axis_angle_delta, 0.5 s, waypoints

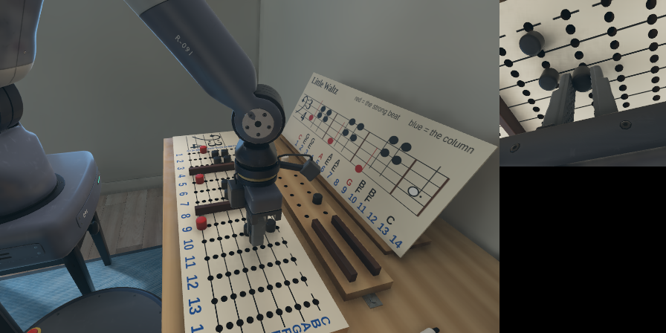R 471 -151 39, 0 0 -100, -1 -100 0, 20. Base. Camera 359 -481 383, 25 83 -50, 96 -28 1

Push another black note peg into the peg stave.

position: 0.1 0.0 -1.3; rotation: 0.68 0.18 0.71 0.3; gripper: 0.0
base: 0.0 0.0 0.0
